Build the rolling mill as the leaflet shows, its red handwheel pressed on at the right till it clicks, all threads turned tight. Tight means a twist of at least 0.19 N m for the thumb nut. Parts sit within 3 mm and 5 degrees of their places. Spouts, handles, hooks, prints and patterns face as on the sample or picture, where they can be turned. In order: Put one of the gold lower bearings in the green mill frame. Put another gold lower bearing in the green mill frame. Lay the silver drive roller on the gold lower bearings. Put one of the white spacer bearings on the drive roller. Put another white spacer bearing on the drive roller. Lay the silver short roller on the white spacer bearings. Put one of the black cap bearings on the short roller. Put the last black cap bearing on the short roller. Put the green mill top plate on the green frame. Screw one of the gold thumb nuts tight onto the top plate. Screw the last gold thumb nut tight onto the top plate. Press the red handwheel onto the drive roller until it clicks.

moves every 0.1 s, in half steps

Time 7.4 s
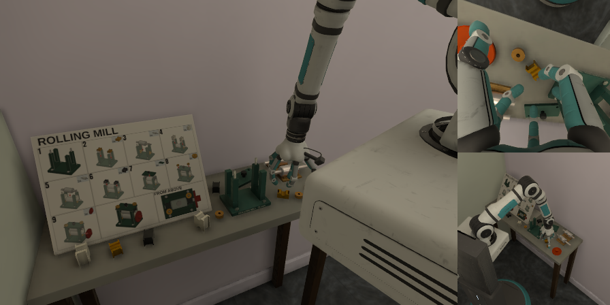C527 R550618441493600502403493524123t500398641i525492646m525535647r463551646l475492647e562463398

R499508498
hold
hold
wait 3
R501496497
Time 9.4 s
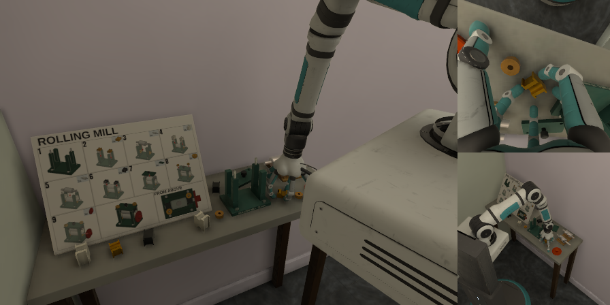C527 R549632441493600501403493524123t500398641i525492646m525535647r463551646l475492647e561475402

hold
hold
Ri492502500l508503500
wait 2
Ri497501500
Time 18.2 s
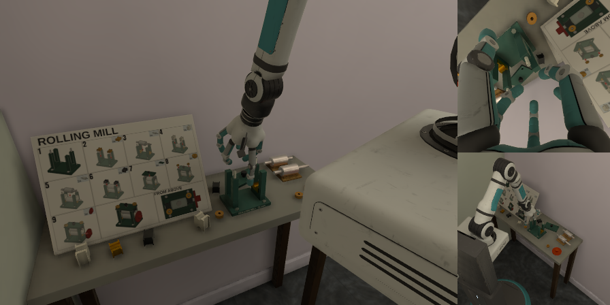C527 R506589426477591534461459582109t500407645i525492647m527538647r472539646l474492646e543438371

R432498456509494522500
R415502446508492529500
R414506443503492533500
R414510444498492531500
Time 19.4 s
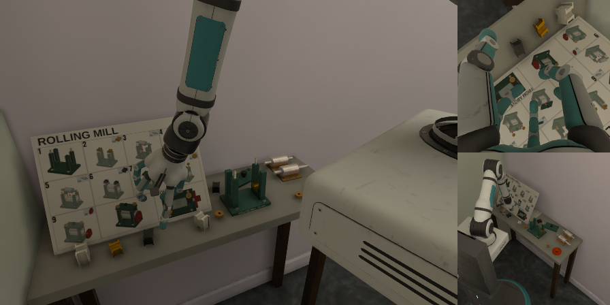C527 R450599393455588517458462582109t500407645i525492647m527538647r472539646l474492646e515452359

R466514480502498488500
R482508488502500495500
R485506489502500495500
R483508485500498494500
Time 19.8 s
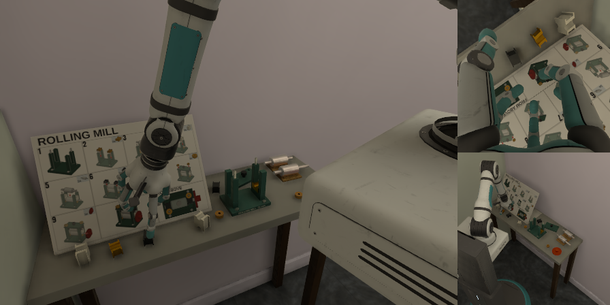C527 R443602389461590518455464582109t500407645i525492647m527538647r472539646l474492646e510455355

R481508486500498494500
R485510489502500495500
R483508490502500495500
R476516484505500491500
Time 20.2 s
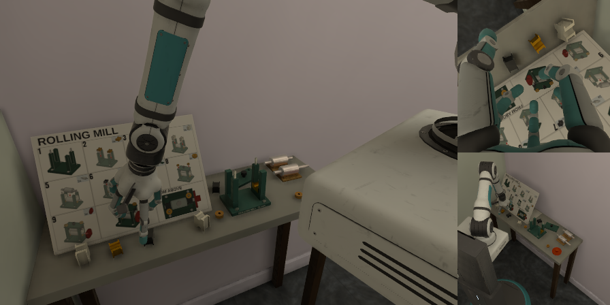C527 R439605387465592519452466581109t500407645i525492647m527538647r472539646l475492646e507459353

R457534470514502486500
R444550463518504482500
R448558469517504484500
R467554479511504491500
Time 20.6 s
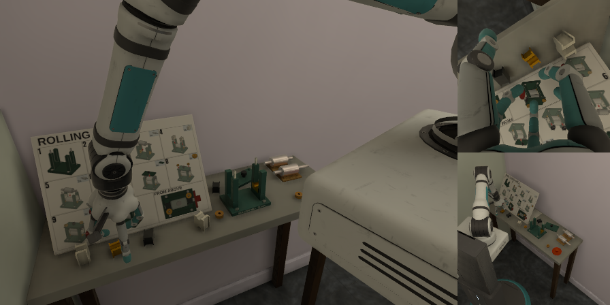C527 R429615381477593529450463578109t500407645i525492647m527538647r472539646l475492646e497472345

R487538490505502496500
R498522496502500499500
R502508499
hold
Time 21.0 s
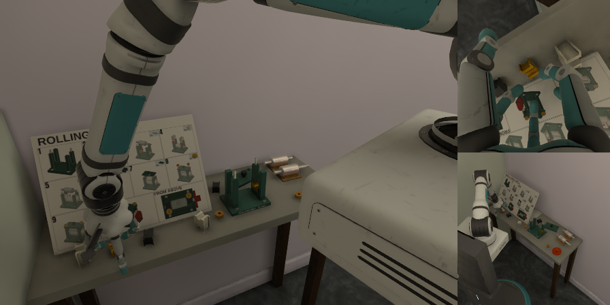C527 R427621380480593532449462578109t500407645i525492647m527538647r472539646l475492646e494479343

R502498499
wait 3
R504496500
hold
hold
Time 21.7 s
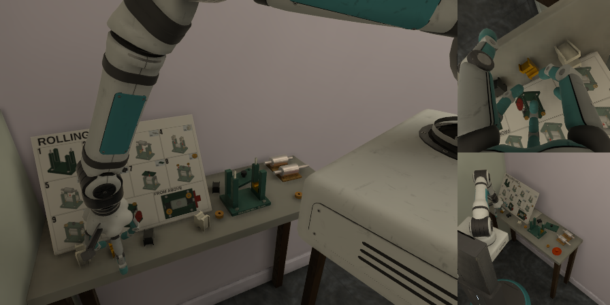C527 R427621380479593531449462578109t500407645i525492647m527538647r472539646l475492646e494479343

R504508500
R503520501
R503530501
R502534499
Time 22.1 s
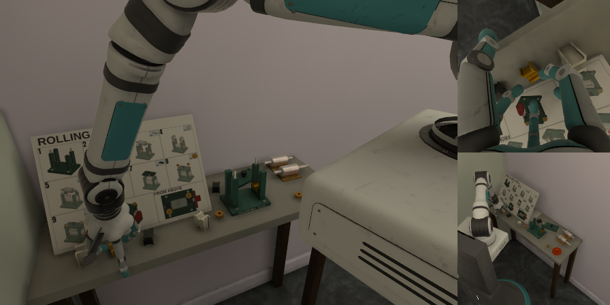C527 R427626380479593531450462578109t500407645i525492647m527538647r472539646l475492646e494482344

R504530498
R502522499500500500500
R504512500
hold
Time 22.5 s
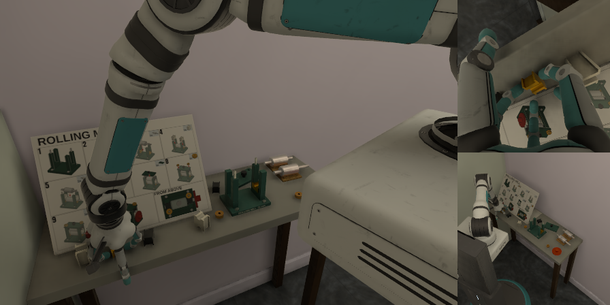C527 R427631380480593531449463578109t500407645i525492647m527538647r472539646l475492646e493487344

hold
hold
Ri492503500l508503500
hold
Ri493502500
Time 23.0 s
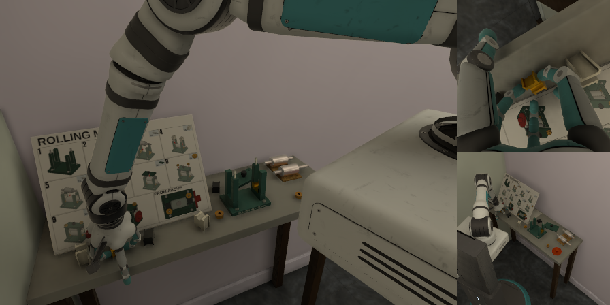C527 R427631380480593531449463578109t500407645i521493647m527538647r472539646l479493647e493487344

Ri495501499
Ri494501498l504501499
R502498499i492502498l506501499
Ri491502497l508500498
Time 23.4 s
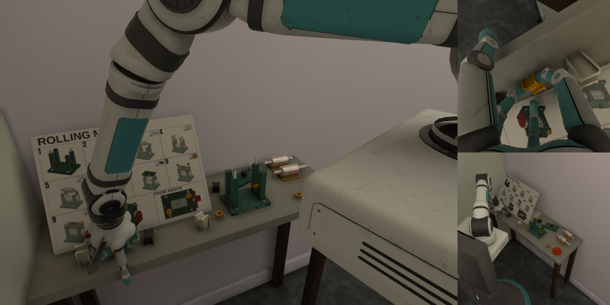C527 R427631380480593531449463578109t500407645i519494647m527538647r472539646l480495647e493487344

Ri490502496l510500497
Ri490501495l512500495
Ri490500494l513499494
hold
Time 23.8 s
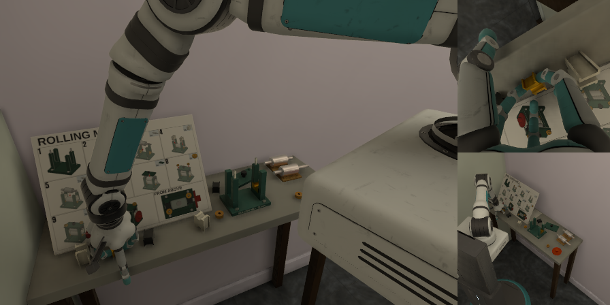C527 R427631380480593531449463578109t500407645i519495648m527538647r472539646l482495648e493487344

hold
R502484499
R504468498
R504444500
